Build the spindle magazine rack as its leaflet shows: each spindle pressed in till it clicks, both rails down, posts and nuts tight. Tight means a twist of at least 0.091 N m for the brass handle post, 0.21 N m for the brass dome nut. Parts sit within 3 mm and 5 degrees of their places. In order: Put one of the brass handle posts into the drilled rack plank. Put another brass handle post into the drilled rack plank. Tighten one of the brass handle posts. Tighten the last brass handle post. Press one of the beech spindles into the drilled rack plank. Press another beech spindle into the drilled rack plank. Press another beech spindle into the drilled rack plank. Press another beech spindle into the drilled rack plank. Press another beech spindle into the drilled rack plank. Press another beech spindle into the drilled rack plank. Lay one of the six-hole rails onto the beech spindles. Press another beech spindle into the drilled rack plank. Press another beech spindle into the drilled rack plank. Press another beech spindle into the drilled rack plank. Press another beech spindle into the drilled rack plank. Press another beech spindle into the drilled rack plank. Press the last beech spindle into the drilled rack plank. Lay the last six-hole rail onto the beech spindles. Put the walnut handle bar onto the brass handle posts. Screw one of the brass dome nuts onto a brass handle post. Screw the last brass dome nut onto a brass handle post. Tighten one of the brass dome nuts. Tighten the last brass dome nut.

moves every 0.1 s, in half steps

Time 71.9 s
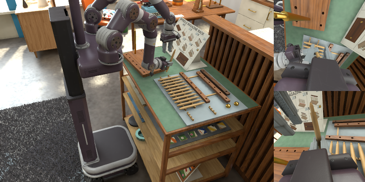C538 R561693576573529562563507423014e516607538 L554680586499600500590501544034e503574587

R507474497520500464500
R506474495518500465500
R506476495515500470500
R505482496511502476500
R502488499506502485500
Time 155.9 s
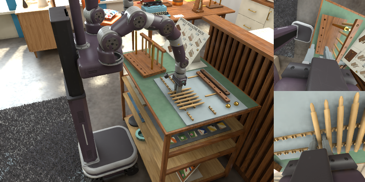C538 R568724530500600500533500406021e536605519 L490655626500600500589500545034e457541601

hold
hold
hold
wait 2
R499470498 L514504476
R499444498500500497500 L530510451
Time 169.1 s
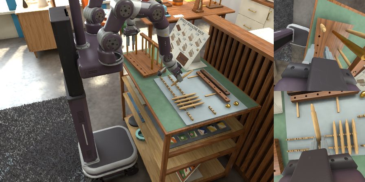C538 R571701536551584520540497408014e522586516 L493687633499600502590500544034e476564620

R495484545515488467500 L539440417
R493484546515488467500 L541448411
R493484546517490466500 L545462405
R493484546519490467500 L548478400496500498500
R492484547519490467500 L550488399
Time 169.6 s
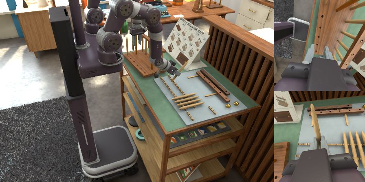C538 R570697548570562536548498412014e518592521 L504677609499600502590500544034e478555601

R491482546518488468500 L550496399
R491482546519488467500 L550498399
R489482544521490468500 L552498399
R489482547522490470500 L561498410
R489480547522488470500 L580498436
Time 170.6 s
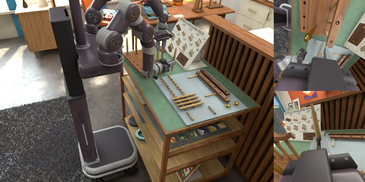C538 R564688572578503562562500422014e511617529 L546677587499600500590501544034e497567587

R493492511508496491500 L580510485e545546492
L553512470e529538485
R499498498 L527506479e514520489
Le505508496
hold
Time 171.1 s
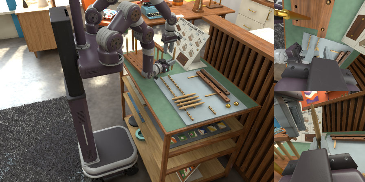C538 R564688572578500563563500422014e511620530 L555679583499600500590500544034e504574585

hold
hold
hold
hold
hold
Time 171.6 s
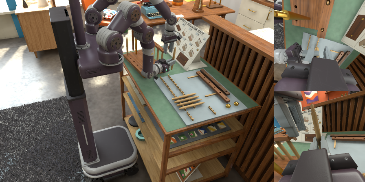C538 R564688572578500563563500422014e511620530 L556679583500600500590500544034e504574585

R492482493507500492500 L497482500
R488468492512500486500 L497468500
R489474493 L497474500
hold
R497496500502500499500
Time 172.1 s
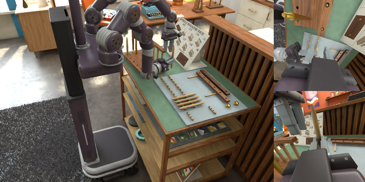C538 R563683571577492563563500422014e510620529 L555675583500600500590500544034e503571585

R500498500 L500498500
L502498493
L514500460
L528504429499500498500
L528504426
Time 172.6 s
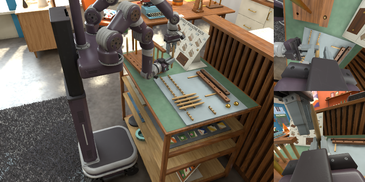C538 R563683571578492563563500422014e510620529 L560676574500600500590500544034e504574581

L520502445
L510500471
L502500490
hold
L497498500500500500466
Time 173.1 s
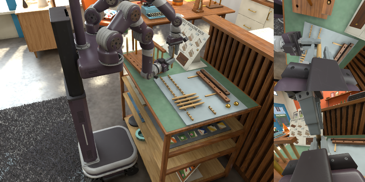C538 R563683571577492563563500422014e510620529 L562676569500600500590500544034e506577577

hold
hold
hold
R497498500500500500520
hold
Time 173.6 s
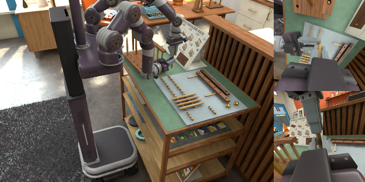C538 R563683571578492563563500422034e510620529 L562676568500600500590500544014e506577577

hold
R498498501
R493498498
R475500482
R457504465498502501500e502502499 L495498504
R469506461492504506500e507488499 L483498524e503498503
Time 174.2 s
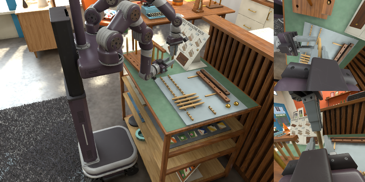C538 R558684568578492562563500422034e509620529 L562676569500600500590500544014e506577577

R494510467487506513500 L468500549
R514514466481510521500 L446504567
R517512463479512525500 L427506566
R517514458477512529500 L407508544500500500500
R516516456475512530500 L395504520
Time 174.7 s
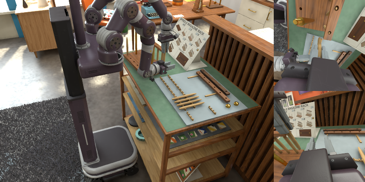C538 R560687559582514556557498418034e513609526 L550678582501600499590500544014e499568584

R515514455477512529500 L390500501
R515514455478512530500 L389500496
R516516456478512533500 L392500510
R516514456479512532488 L400500529
R516514456479512532500 L415500558
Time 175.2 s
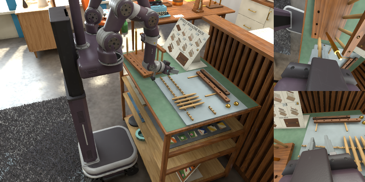C538 R565692546577549541549496413022e516595521 L520678586501600500590499544014e487558586

R513514456481512533500 L431500581
R512512457481510533500 L446498592
R512512457482510535500 L450498597
R512512454482510535500 L451500598
R512512454483510537500 L451500598
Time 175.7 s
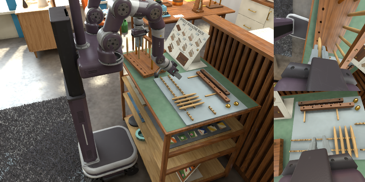C538 R569696535561575524542494409022e519585516 L505678609501600499590500544014e480556601

R511510456485510535500 L451498598
R511510456486510537500 L452498597
R509510457486510537500 L458498585
R507512458488508536500 L467498568
R510516458490508536500e541508487 L481498541e490502516
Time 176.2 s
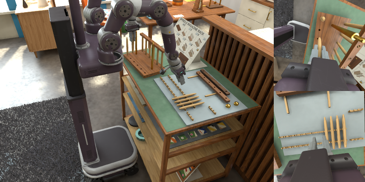C538 R572700524535593509536496407022e525582511 L495678632501600499590500544014e473556615

R510522458490508536500e547518488 Le497504505
R506530462490506539500e546532487
R502536470492504537500e542546492 L499498498
R498542481494502528500
R497546490495500517500
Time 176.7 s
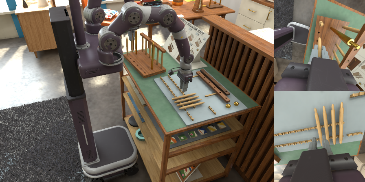C538 R573708516504600501532500405022e536591509 L494678633501600500590500544014e472557616

R496530495498500507500
R497510500
hold
hold
R497522500 L489518506
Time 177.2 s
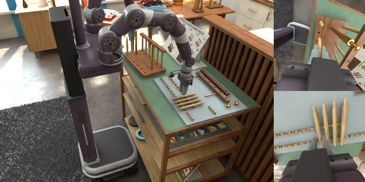C538 R573712515500600500532500405022e538595509 L494678634501600500590500544014e472557616

R496544498 L482538512
R496546498 L483550514
R500532500 L489550509500500500500
R499524498 L494546502
R499520498 L496538498
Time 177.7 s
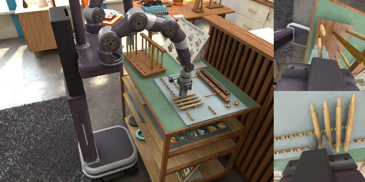C538 R573722515500600500532500405022e540603509 L491690636500600499590500544014e476566623

R499510498 L497532497
R497504500500500500478 L499528498
L500522500
L497518500
L500514500
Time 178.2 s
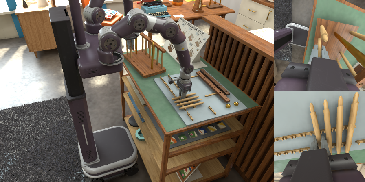C538 R573724515500600500532500405014e540605509 L491697636500600499590500544014e478571626

L500516500
R500498500
hold
hold
hold
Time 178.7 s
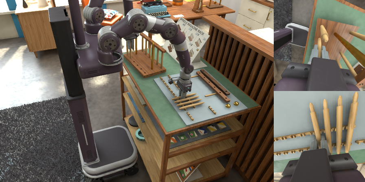C538 R573724515500600500532500405014e540605509 L491697636500600500590500544014e479572626

hold
hold
R500498503
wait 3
R500468503 L499506498500500500520
R500442503500500497500 L499498498
R502432506503500485500 L499496498
R503440507507500471500
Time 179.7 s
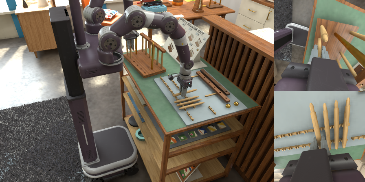C538 R573715516505600501532499405014e538596509 L491697636500600500590500544028e479571625

R503446516507498464500
R500452523508496463500e462456510 L498496494
R498462535510494464500e464468513 L511490476
R497470544510492464500 L524480453
R494476551512490464500 L535464431
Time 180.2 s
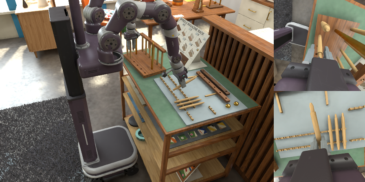C538 R574703523537593509535495407014e528585512 L493695631500600500590500544034e481569621

R493484552514490466500 L537452419
R491484553515488465500 L539440417
R493486552515488465500 L537436419
R491484553515488465500 L541442416
R491486553517490466500 L542454412
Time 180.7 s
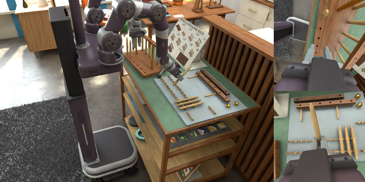C538 R572699537562575524543494410014e523588518 L503681610500600501590500544034e481557602

R490486554518488468500 L546470407
R490484554518488468500 L548484403
R490482554521488468500 L552492405
R487484554521488468500 L557496411
R487484554521488468500 L574498438
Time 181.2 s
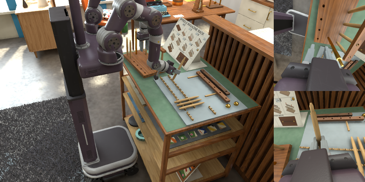C538 R570695551576549541550495413014e520597524 L517677587500600501590500544034e485557586

R487482554522488470500 L590498471
R487482554523488471500 L599498505
R487482554523488471500 L601498527499500498500
R484482554525488470500 L602502528
R483482552523488471500 L598504516
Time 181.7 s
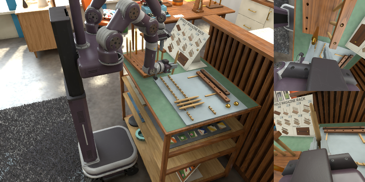C538 R567690565581519556557498418014e516611530 L542677587499600500590501544034e497566587

R484484544521488475500 L583510492
R486486534518490481500 L561512471
R491490518511494488500 L533508474
hold
hold
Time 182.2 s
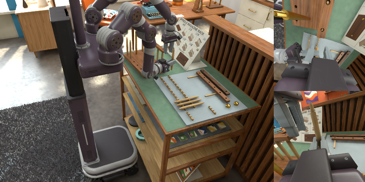C538 R564688572578500563563500422014e514619533 L556679583499600500590501544034e504574585

hold
R498498501 L515500465
L532504428
L531504424
L522502444
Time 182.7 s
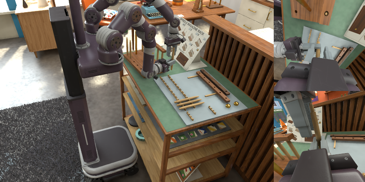C538 R564688572578500562562500422014e514619533 L560680573500600500590500544034e506578579

L510500471
L502498490
hold
L497498500499500498466
hold
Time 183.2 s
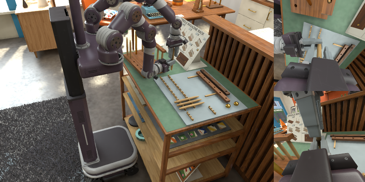C538 R564687572578500563563500422014e514619533 L562680569500600500590500544022e507580577

hold
hold
R497498500500500500520
hold
hold
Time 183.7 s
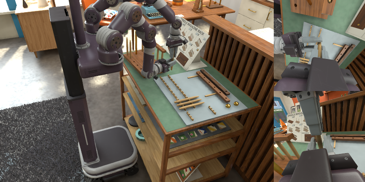C538 R564688572578500563563500422034e514619533 L562680569500600499590500544014e507580577

hold
R495498497
R475500482
R457500465 L495498504
R469502461494504505500 L486498524
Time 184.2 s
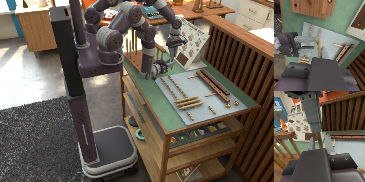C538 R560688569578500563563500422034e513619532 L562680569500600499590500544014e507579577

R496506463487508513500 L471496547
R513510462481510521500 L448492563
R518512455476512524500 L428490563
R517512451476512524500 L411490543
R516512449477512526500 L398490520
